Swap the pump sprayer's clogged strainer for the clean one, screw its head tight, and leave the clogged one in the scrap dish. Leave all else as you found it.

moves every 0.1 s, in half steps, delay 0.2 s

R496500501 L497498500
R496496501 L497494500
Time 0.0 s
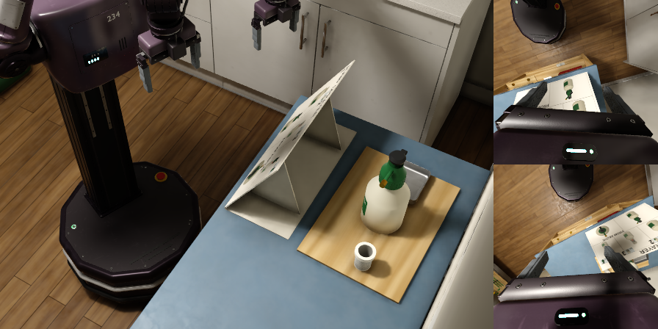C552 R459759513500600500580500560110e386707543 L518804596500600500580500560110e480723661

R497486500e506488500 L496486501e503486497
R497472500e504474496 L496472501e504472499
R496462501e503464497 L496460501e503462497
R494452500e507462507 L496452501e500458497
R494446500e511462515 L497446500e499454496
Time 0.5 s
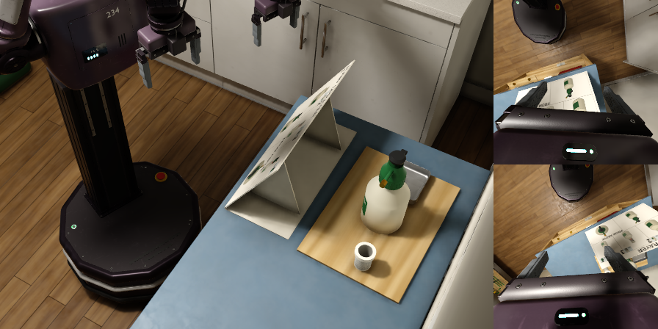C552 R459755513500600500580500560110e386704543 L518800596500600500580500560110e480720661

R497452503e507462507 L497452500e502456496
R496460501e504462499 L497458500e503458497
R496462501e506462497 L497460500e503460497
R497460500e506462500 L497458500e503460497
R494458500e506462500 L496458501e503460497
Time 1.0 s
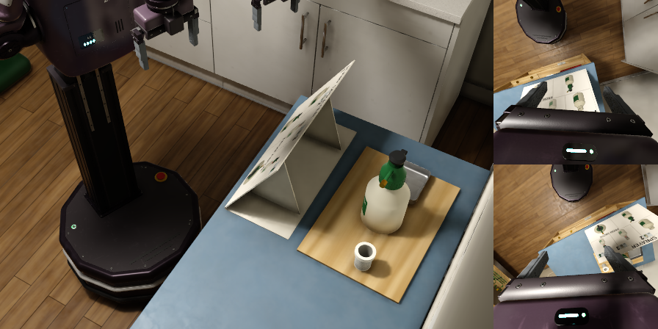C552 R459741513500600500580500560110e386690545 L518786596500600500580500560110e480706661

R494456500e506462500 L496458501e503458497
R496456501e506462500 L496456501e503458497
R496460501e506462500 L497456500e503458497
R496462501e504462499 L497458500e503460497
R496462501e506462497 L497462500e503460497
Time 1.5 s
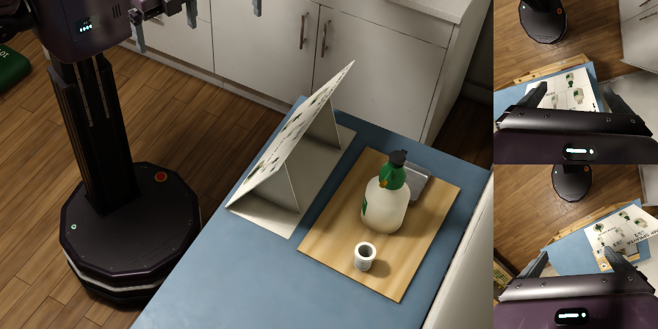C552 R459730513500600500580500560110e386681545 L518775596500600500580500560110e480697661

R496464501e505462493 L496466501e506460497
R496474501e502464485 L496474501e509466498
R494486500e502480487 L496486501
Re504498499
R497500500
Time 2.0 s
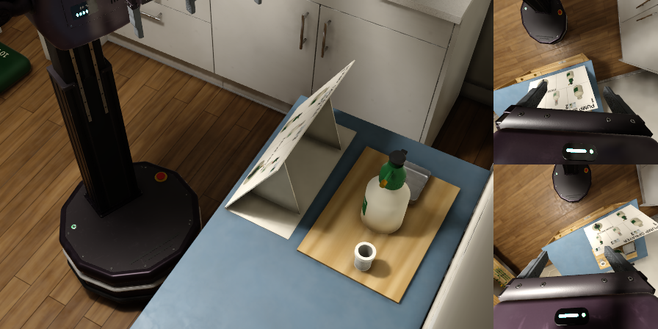C552 R459721513500600500580500560110e386669543 L518767596500600500580500560110e480686661

hold
R496498501
hold
B504500497
B512502490
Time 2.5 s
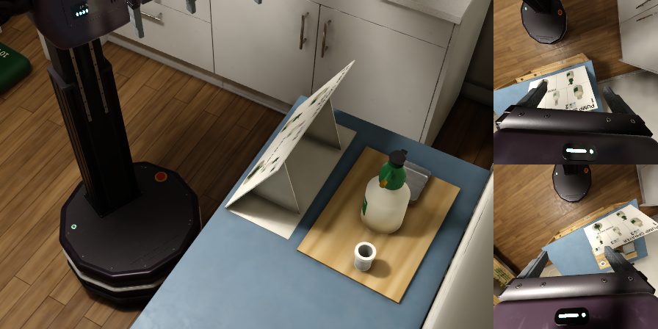C552 R459721513500600500580500560110e386669543 L518767596500600500580500560110e480686661

B522503482
B532504475
B539504470
L504500490 B543504467
B544504465
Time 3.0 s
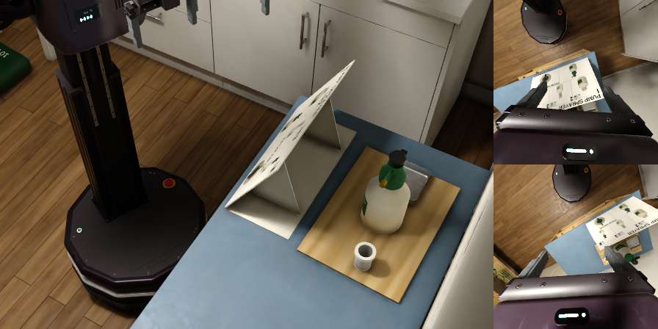C552 R462721499500600500584500554110e391669534 L526767577500600500584500554110e494685644

B542504466
B537504471
B530503477
B521503483
B511502491
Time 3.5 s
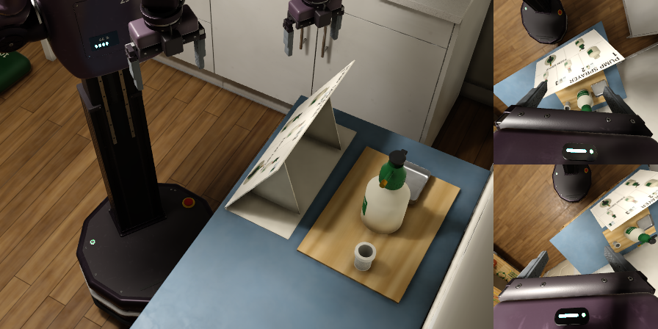C552 R464721473500600500590500544110e397669518 L537767543500600500590500544110e513686616

hold
hold
hold
hold
hold
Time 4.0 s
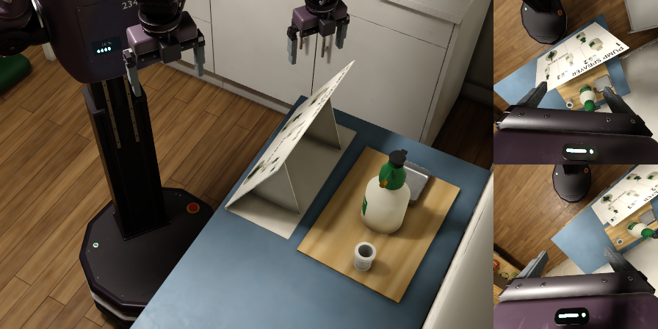C552 R463721472500600500591500542110e398669516 L538766540500600500591500542110e515686612

hold
hold
hold
hold
R492500504 L495498504498500499500
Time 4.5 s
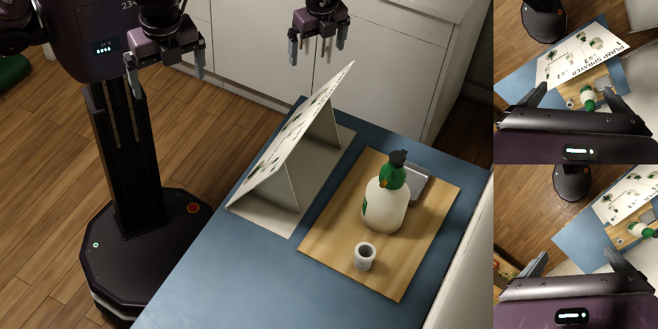C552 R464721470500600500591500542110e398669515 L538767539500600500591500542110e515685611

R487512494500492500500 L500506493490496500500
R480528483500484500500 L504516481480490503500
R469554471500472500500e450500440 L509528470469486505500
R454574460500458500500 L512536462459482506500
R445584456501450498500 L514538456456480503500
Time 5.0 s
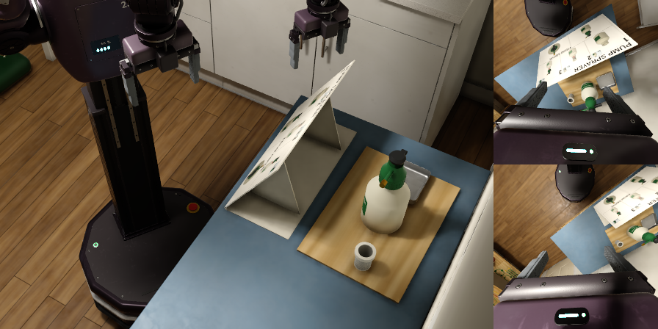C552 R460728467499600500585501553110e391669507 L540771535498599486587509548110e519694618

R444586455501450498500 L518538454456482500500
R442588454498448499500e452530429 L528544446454484499500
R443590452498448499500e458540428 L543550440457486499500
R446590452500448500500e462540439 L559554434467496494500
R447590450500448500472e464544443 L571554430481508489500
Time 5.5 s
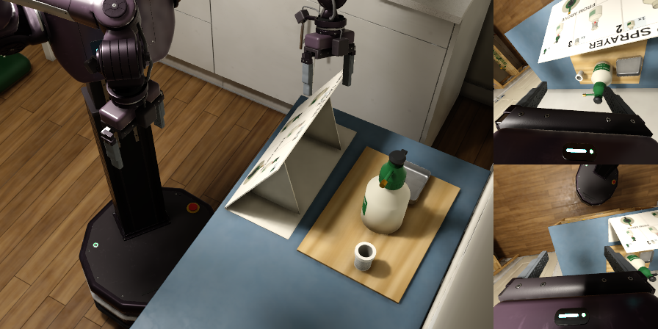C552 R445753454500600500549500587110e375675487 L547783521501584446579532552110e521711628

R447590450498448499500e465546446 L574546440503520485500
R444590451500450500500e466552447 L568534452522528483500
R440590453500448500500e468558448 L552520468526528484500
R440590453497448500500e469562454 L536512484525524488500
R442584457497450500500e473562459 L523506495522518493500
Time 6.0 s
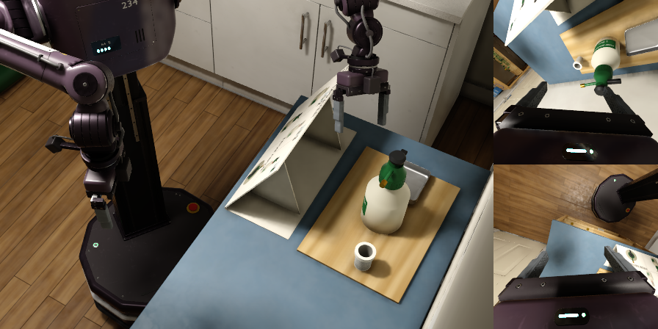C552 R431779440500600501501499600096e364689472 L566795505501586450590521537110e539729610

R449576461498454499500e477560464 L514504500518516496472
R462558471500466500500e486544475 L510502500515514496500e514532442
R476536483500480500500e496530485 L508500499512510496500e511498456
R489514492498490499500e500518490 L508498499510508497500e511484466
R496502499e503508495 L507498500510508497500e508478469
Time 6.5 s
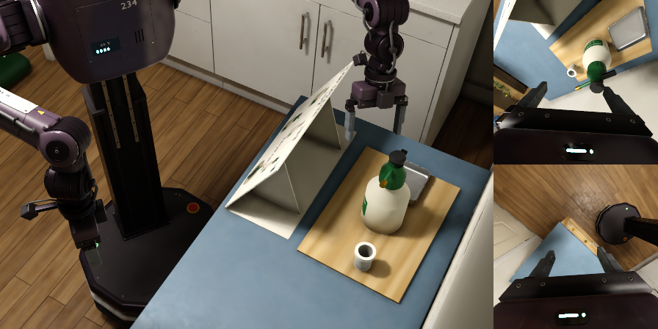C552 R420797430500600500466500594082e358701465 L571796503498593463596513527108e544743597

L507498500510508497500e508476469
Re506498499 L507500497510508497500e507472466
Re506502499 L507502497511510498500e505468462
L512498496512512496500e502464455
L515498496516514494500e502458445
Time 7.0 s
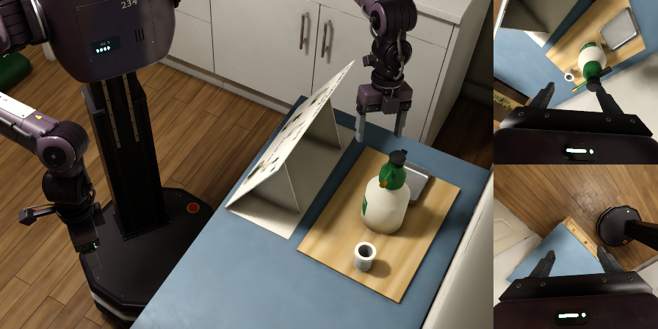C552 R420798430500600500463500593082e356703464 L574797502497596473598508518082e546735588

L518498496519516494500e500456431
L521500495523520495500e492444414
L525500496526522494500e484446401
L522496496521518495500e482460411
L514498498515514496500
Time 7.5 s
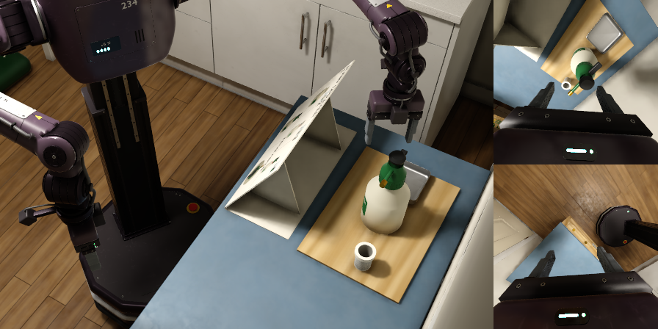C552 R420798430500600500463500593082e356703464 L581797500499600493600501502082e545722569

hold
R497498505 L498500503
hold
hold
hold
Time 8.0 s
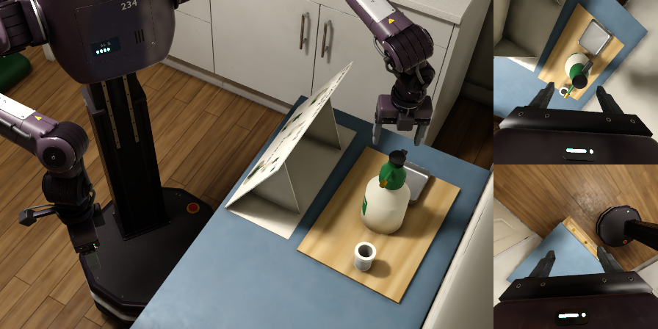C552 R420798430501600500463500593082e356703464 L583797499500600500600500496082e543719562

hold
R496500499 L493498500
R494500501 L492496501
R493498503
hold
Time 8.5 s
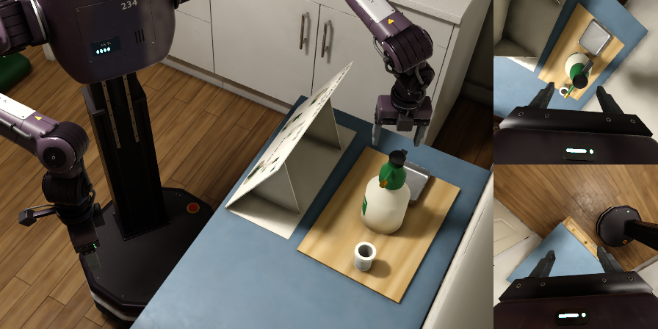C552 R419798429501600500463500593082e356703464 L583797499500600500600500496082e543719562

hold
hold
R497500500 L501512498502500501496
L508526496
L511546495
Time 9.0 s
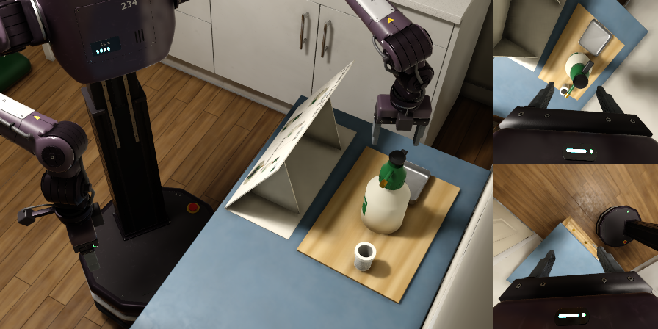C552 R419798430501600500463500593082e356703464 L583798499500600500600500496082e543720561

L511562495
L506578499
L499584502
L495574504
L495556504
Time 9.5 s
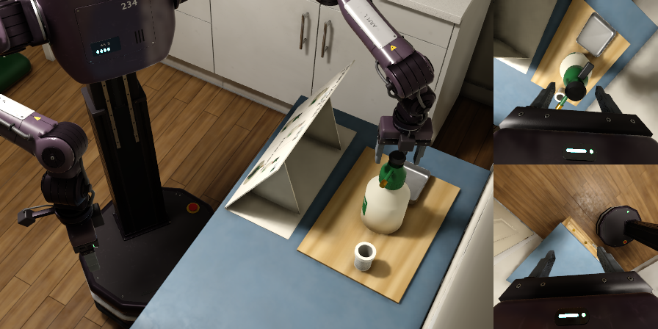C552 R419798429501600500463500593082e356703464 L586817498499600501600501496078e543728556

L496534502
L497516500e496506485
L497504500
L496498502
hold
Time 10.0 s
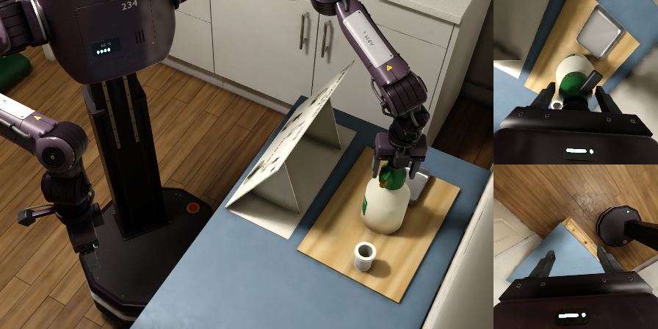C552 R419798429501600500463500593082e356704465 L586827498500600500600500495078e543732555

L496498502501500498460
L496498502501500498460
L496498502500500500460
hold
L496498502500500500460
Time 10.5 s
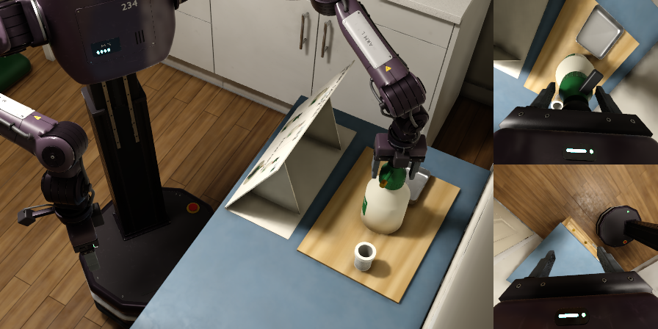C552 R419798429501600500463500593082e356703465 L586827498500600501600500496074e543732554

L495498504500500500490
L495498504500500500490
L496498502500500500490
hold
hold
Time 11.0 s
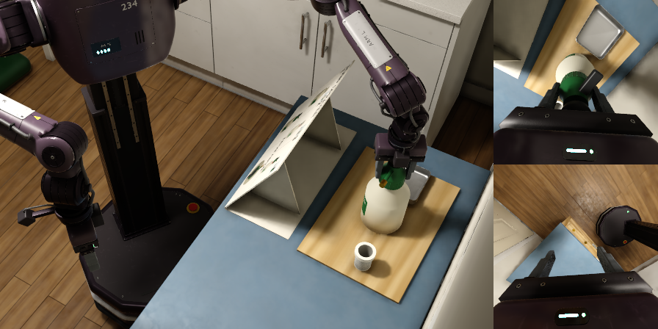C552 R419798429501600500463500593082e356703465 L586827498500600501600500495060e543732555

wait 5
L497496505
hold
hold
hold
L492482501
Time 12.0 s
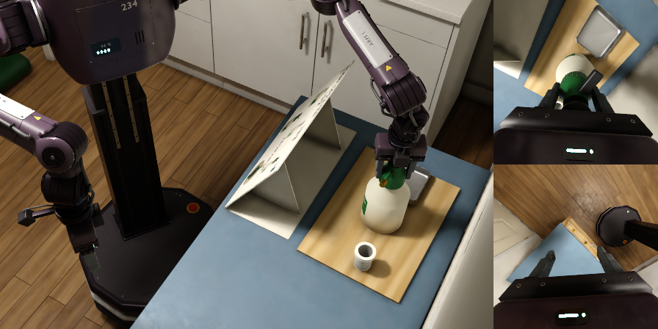C552 R419798429500600500463500593082e356703465 L586827498500600501600500495060e543732555

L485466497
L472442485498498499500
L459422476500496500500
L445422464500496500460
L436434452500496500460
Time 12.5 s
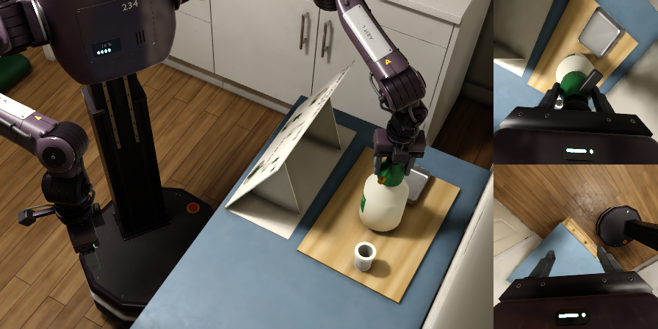C552 R419798429500600500463500593082e356703465 L582818496500600500600500497062e543727557

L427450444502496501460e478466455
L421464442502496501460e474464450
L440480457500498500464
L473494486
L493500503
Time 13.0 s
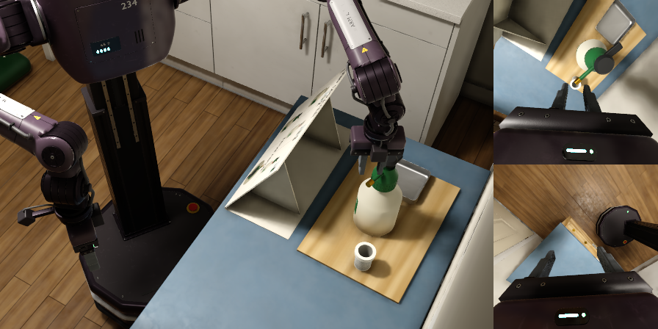C552 R419798429501600500463500593082e356703464 L564803481500600500600500500022e539719550

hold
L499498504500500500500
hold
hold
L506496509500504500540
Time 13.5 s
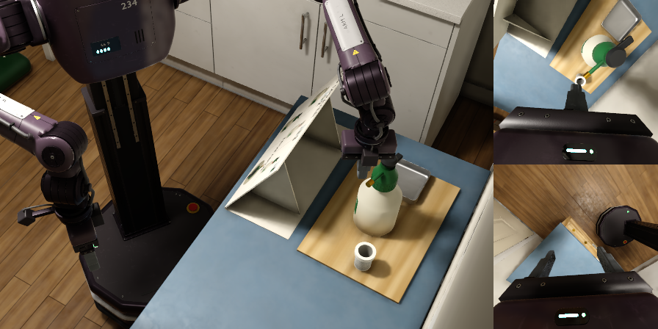C552 R419798430501600500463500593082e356703464 L563803480500600500600500500000e539719550

L518494520500508500540
L537488538500514500540
L552486551500520500540
L558484556498522499540
L555484554498522499540
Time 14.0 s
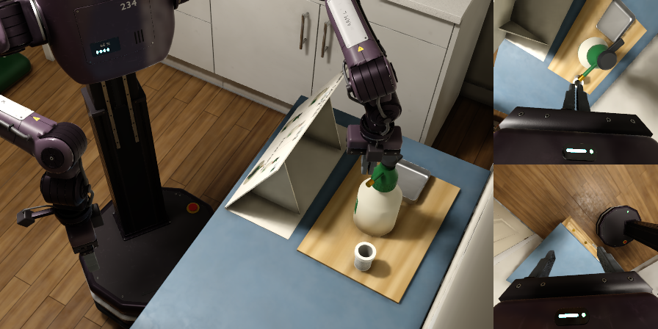C552 R419798429501600500463500593082e356703464 L567802484500600501600500494011e540718552

L540488541500518500540
L524492525500510500528
L509494511501504498500
hold
L494498501
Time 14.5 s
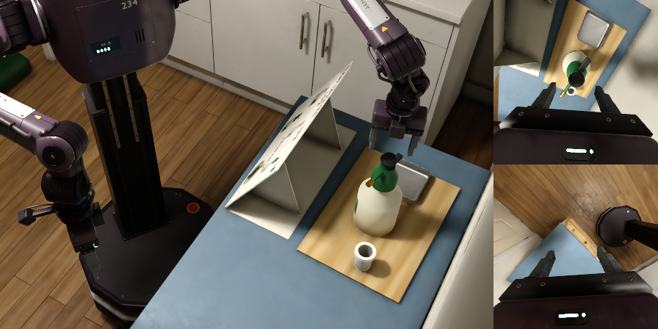C552 R419798430500600500463500593082e356703464 L581799496500600500597500477082e542718559

L496498502500500500500
hold
hold
L496510502500500500496
L494526501
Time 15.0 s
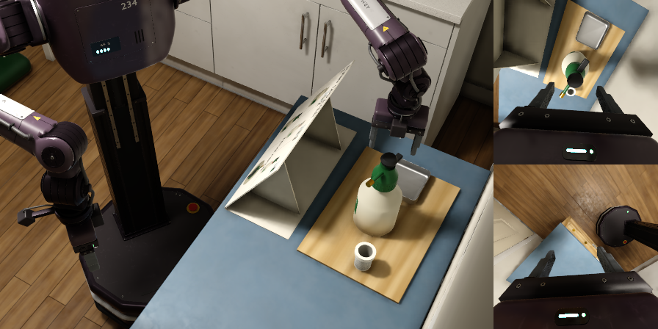C552 R419798429501600500463500593082e356703464 L581799496500600500597500476082e542718559

L494550501
L496568502e501522488
L498580503
L496578502
L496564502
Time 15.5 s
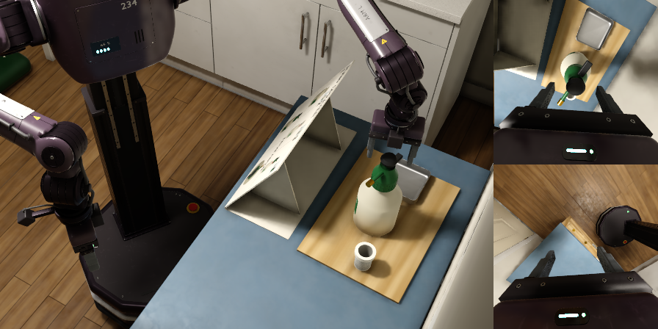C552 R419798429501600500463500593082e356703464 L581812496500600501597500476078e543723557

L496544502e501534488
L496524502
L498512503
L496504502
hold
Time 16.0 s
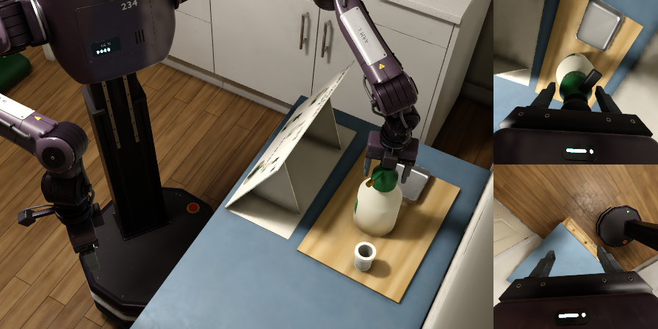C552 R419798429500600500463500593082e356703464 L581826496500600500597500476078e544730556

hold
L497498500500500500460
L497498500500500500460
L496496502500500500460
hold
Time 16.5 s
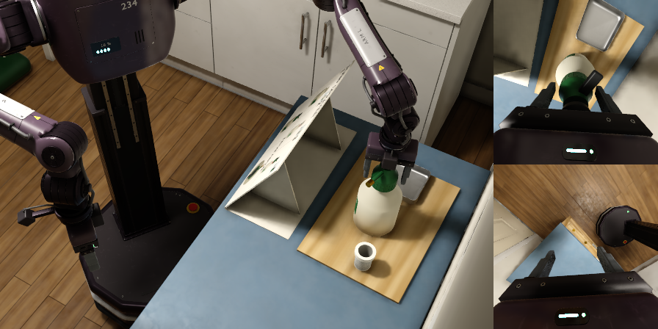C552 R419798429501600500463500593082e356703464 L581827496500600500597500476078e544730556

L496498502498500499460
L496498502498500499460
L498498503500500500490
L499498502500500500490
L496498502500500500490
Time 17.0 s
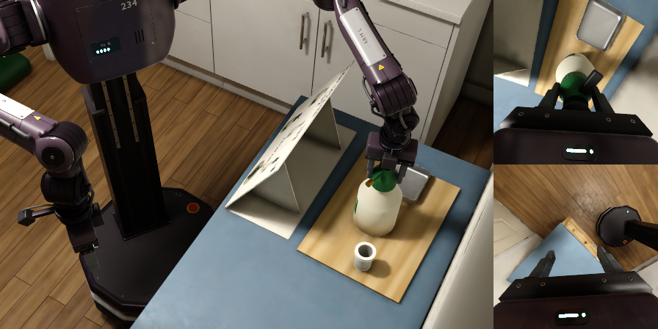C552 R419798429501600500463500593082e356703464 L581827496500600500597500476060e544730556

L496498502
hold
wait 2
L493486500
L487468498500498500500
L472442488498494499500
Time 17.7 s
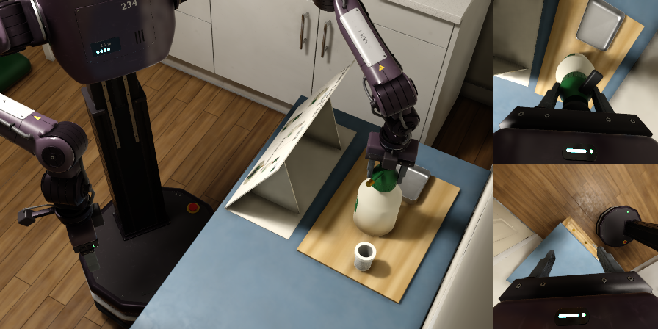C552 R419798429501600500463500593082e356703464 L581827496500600500597500476060e544730556

L458424480498492499500
L443420470500492500500
L434428458500492500500
L425444450500492500500e483474461
L422460447500492500500e477468452
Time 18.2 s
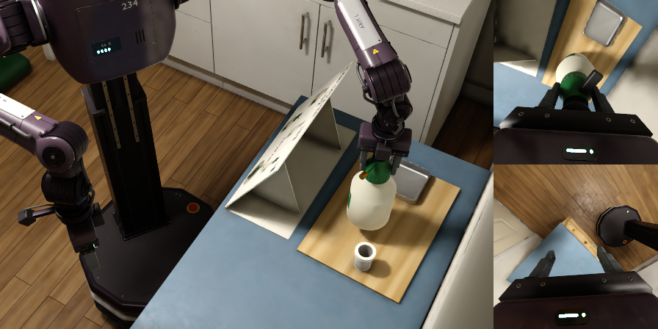C552 R419798430501600500463500593082e356703465 L571810490500600500598500482060e543723557

L417472444500492500500e475476448
L413482446500492500500e473484444
L409494448500492500500e469484444
L411502452500492500500e469492444
L409508453500492500500e470506445
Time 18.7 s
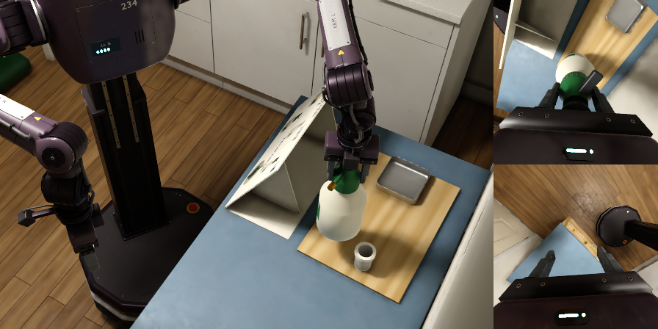C552 R419798429500600500463500593082e356703464 L549802475500600500599500490060e537716546

L409514455499492502500e470512445
L408520460499492502500e468514445
L408522464500492500500e465514449
L407526469500492500500
L406528473500492500500
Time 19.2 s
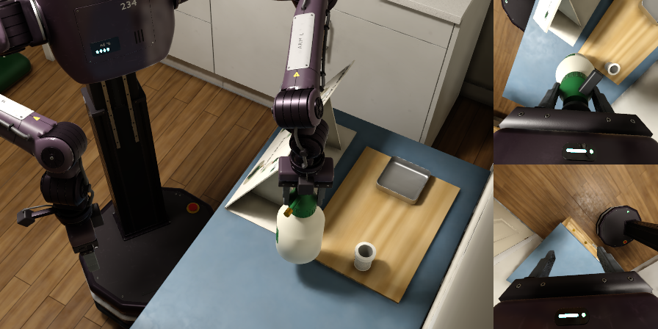C552 R419798429501600500463500593082e356703464 L524807462500600500600500498060e529718532

L406528477498492499500
L407530483499492502500
L408534489499492502500
L407534493500492500500e454522458
L408534499500494500500e454524460
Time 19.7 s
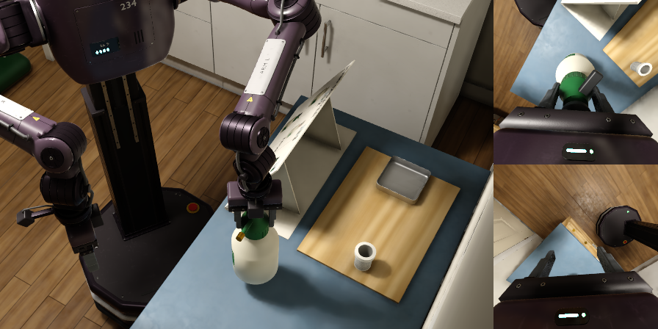C552 R419798429501600500463500593082e356703465 L498816454500600500600500506060e520725521

L417534503500494500500e459524468
L440532504499494502500
L468524504
L489516505
L501514506
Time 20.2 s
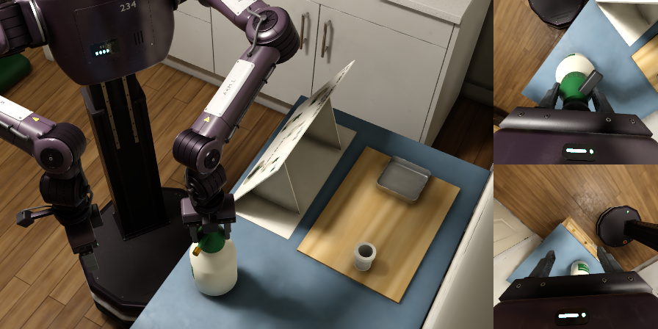C552 R418798429501600500463500593082e356704465 L477826453500600500599500512060e511731514

L502506504
hold
hold
L499500504500500500524
hold
